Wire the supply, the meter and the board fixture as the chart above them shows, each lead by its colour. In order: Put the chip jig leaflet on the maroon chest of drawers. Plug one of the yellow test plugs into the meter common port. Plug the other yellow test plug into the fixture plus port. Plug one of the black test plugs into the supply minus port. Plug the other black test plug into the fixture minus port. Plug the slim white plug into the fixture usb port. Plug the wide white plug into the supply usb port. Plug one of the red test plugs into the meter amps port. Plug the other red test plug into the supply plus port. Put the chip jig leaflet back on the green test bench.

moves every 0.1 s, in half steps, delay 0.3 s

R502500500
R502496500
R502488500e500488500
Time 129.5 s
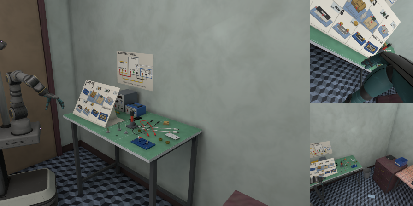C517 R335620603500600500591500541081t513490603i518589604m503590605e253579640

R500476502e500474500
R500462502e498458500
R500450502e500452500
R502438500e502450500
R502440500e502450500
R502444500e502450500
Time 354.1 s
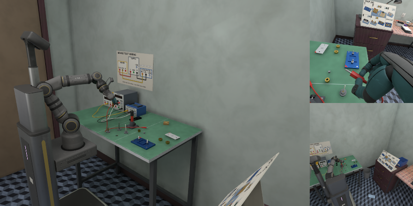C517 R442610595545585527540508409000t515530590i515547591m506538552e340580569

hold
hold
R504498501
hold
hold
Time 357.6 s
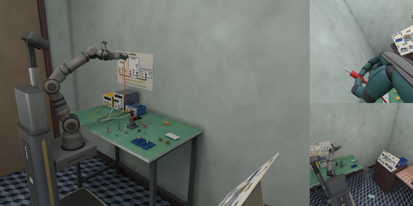C517 R458536609578522558560500420000t515529590i516547591m506538552e350575573

hold
hold
R522496509502498500500
R541490518504496497500
R565486527505494493500
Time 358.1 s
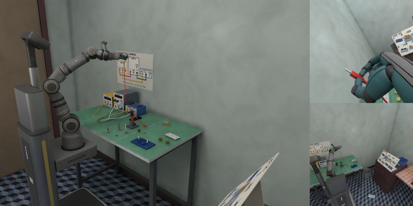C517 R458536609578521558560500420001t515529590i516547591m506538552e349575572

R577484531505494491500t500505498i501494496
R584482532507494491500t500507498i501493496
R586482534507492491500t501508497i502491495
R586480534509492491500t501510496i502490494
R584480532509492491500t501511495i502489493
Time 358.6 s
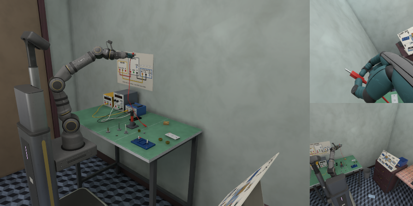C517 R470533614577517562563500422001t515529590i516547591m506538552e360572576

R575482529507494493500t501512493i500488491
R562486523505494493500
R539492514t501512494
R519496507i502488491
R504498501502500498500t501510495i501489492
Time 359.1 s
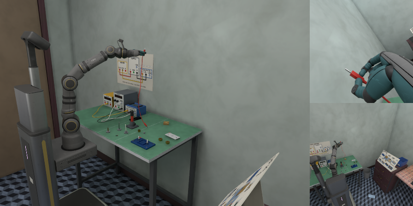C517 R487529621574509566567500426000t515530590i517547591m506538552e376572582

Rt501506497i501493495
Rt501504498i501494496
hold
hold
R502494500
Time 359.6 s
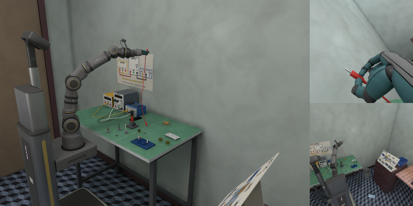C517 R489528622574507567567500426000t515529590i517547591m506538552e378572583

R502482500e502484500
R502468500e500468500
R502454502e500452500
R502442500e505448503
R502436500e509448505
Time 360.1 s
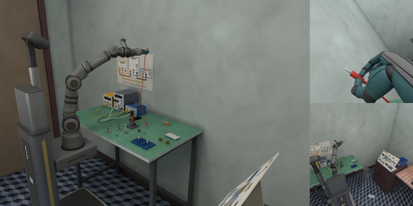C517 R489526622574507567567500426001t515529590i516547591m506538552e378570583

R502440500e507448503
R502446502e502448502
R502448500e500448500
R500448500e500448500
R500448500e500450500
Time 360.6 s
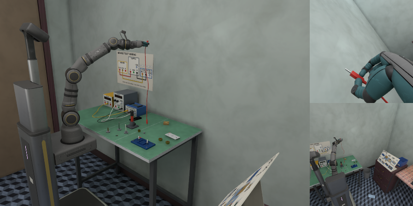C517 R489513622574507567567500426001t515529590i516547591m506538552e379559584

R500452500e500450500
R502452502e500450500
R502450502e500450500
R502448500e502448500
R502452500e500448498
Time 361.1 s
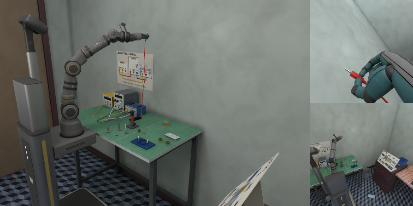C517 R489502622574507567567500426001t515529590i516547591m506538552e379548584

R502450500e500448500
R502454502e496448499
R502462500e491448497
R502478500e491464497
hold
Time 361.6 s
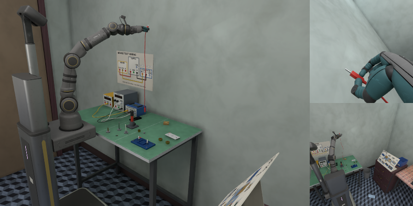C517 R489491622574507567567500426001t515529590i516547591m506538552e379537584

hold
hold
hold
hold
hold
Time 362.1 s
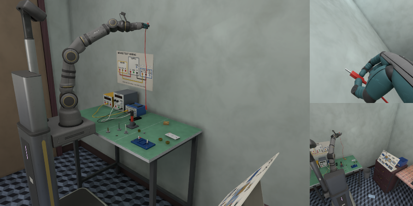C517 R489488622574507567567500426001t515529590i516547591m506538552e378532583

hold
hold
hold
hold
hold
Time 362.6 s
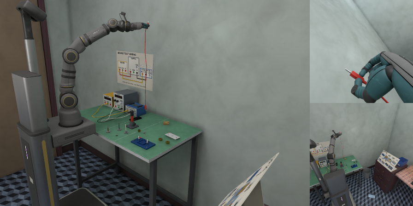C517 R489488622574507567567500426001t515529590i516547591m506538552e378532583

hold
hold
hold
hold
hold
hold
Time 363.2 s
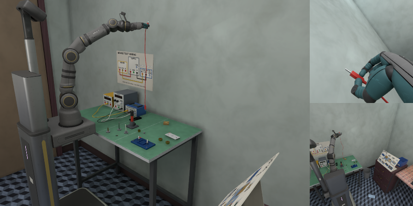C517 R489488622574507567567500426001t515529590i516547591m506538552e378532583

B500504500
B499512500
B498522500
B497531500
B497541500
B497549500
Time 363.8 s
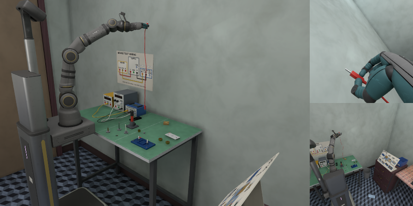C517 R486488624574507567567500426001t515529590i516547591m506538552e374532586

B496557500
B495562500
B495567500
B495571500
B494573499
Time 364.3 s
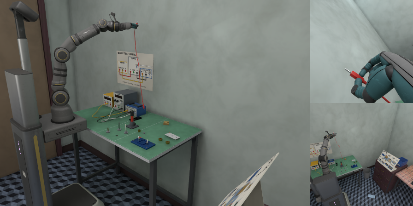C517 R465488640574507567567500426001t515529590i516547591m506538552e354532601

B494573499
B494572500
B495570500
Rt499505498 B495566500
B496560500
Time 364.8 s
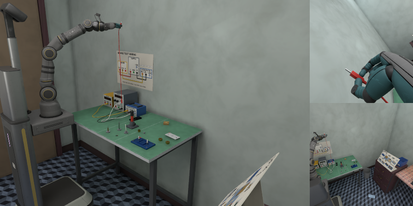C517 R436488662574507567567500426001t515529590i516547591m506538552e325532624

B496553500
B496546500
B497537500
B498528500
B499517500
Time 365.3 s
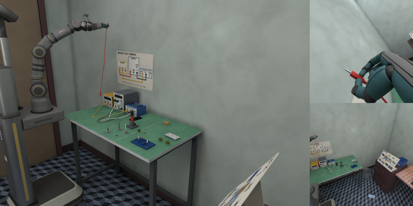C517 R412488681574507567567500426001t515529590i516547591m506538552e301532642

B499508500
hold
hold
hold
R500500502
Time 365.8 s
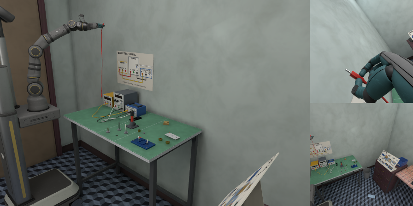C517 R406488685574507567567500426001t515529590i516547591m506538552e295532647

hold
hold
R502502500
R502512500e500512500
R502526500e500528500
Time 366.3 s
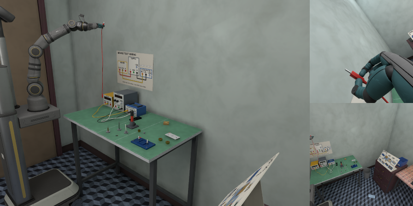C517 R406488685574507567567500426001t515529590i516547591m506538552e295532647

R502544500e500544500
R502558502e496550499
R502564502e493552497
R502560500e496552499
R502554500e500552500
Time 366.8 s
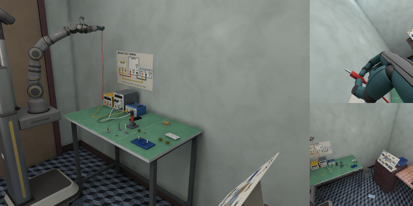C517 R406495685574507567567500426001t515529590i516547591m506538552e294538646

R502552500e500552500
R500552502e500552500
R500552502e500552500
R502550500e502552500
R502550500e502552500
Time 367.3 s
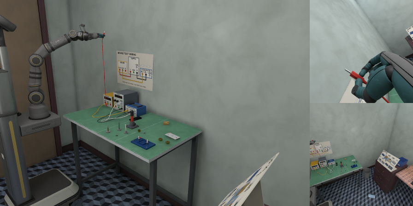C517 R406507685574507567567500426001t515529590i516547591m506538552e294549646

R502548500e502552502
R502540502e507552503
R502526500e509540505
Re507520503
hold
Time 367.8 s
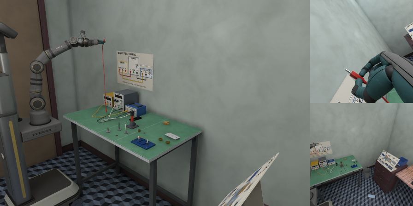C517 R406518685574507567567500426001t515529590i516547591m506538552e294561646

hold
hold
hold
hold
hold
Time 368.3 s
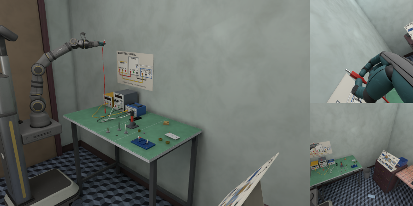C517 R406520685574507567567500426001t515529590i516547591m506538552e295563647

R488512516493498507500
R474528526486496514500
R457552521476494526500
R449568500471492533500
R446580478465492536500t501506498i502493496
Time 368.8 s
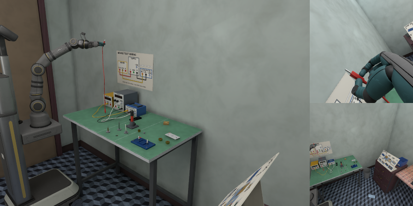C517 R404522687573512567568500427001t515529590i516547591m506538552e294563646

R446582464465492536500t501508497i502492495
R449582457465494536500t501509496i502491494
R450580453465496536500t501510495i501490493
R452582451465496536500t502512494i501488492
R452582453465496534500
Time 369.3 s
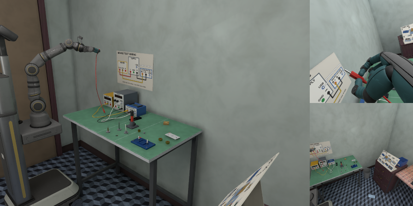C517 R392539683563544564572500430000t515529590i517547591m506538552e284563641

R453586455467496533500
R455588458468496531500
R456592464468498529500
R459596468470498529500
R462598473470500527500
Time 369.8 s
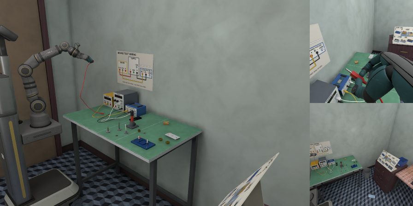C517 R381558672547572551574500433000t515529590i516547591m506538552e276564637

R464602477472500527500
R463602485475500524500
R461604494477500524500
R456602507481500523500
R454602517485500520500
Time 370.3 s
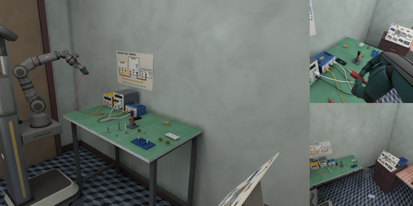C517 R371580666531589534574500433000t515529590i516547591m506538552e269566634

R452598528489500518500
R450596534492500517500
R450592542494500515500
R451590548498500514500
R458590555500498512500
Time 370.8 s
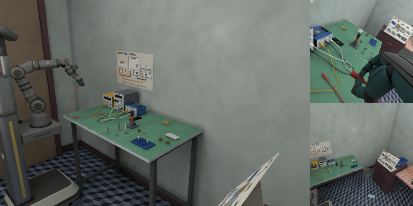C517 R361603669518596523574503433000t515529590i516547591m506538552e265567633

R467590562502498512500
R482590567503500508500
R495588572505500505500
R511586573509500503500
R523580575510500500500
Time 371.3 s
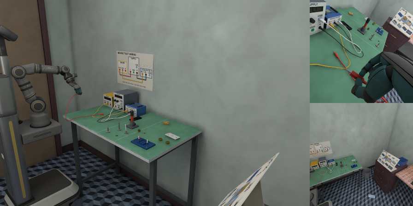C517 R351622681509597523574509433000t515529590i516547591m506538552e267566635

R536576578510502499500
R544570580510502499500
R551568581510502497500
R557562580510500497500
R565554581508500497500
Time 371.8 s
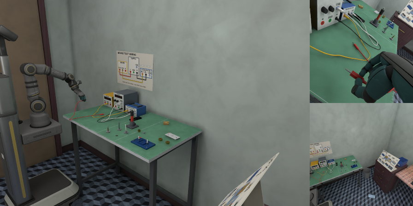C517 R356640698509596528573513433000t515529590i516547591m506538552e284563645

R570544578
R567534571
R557522558
R538512537
hold
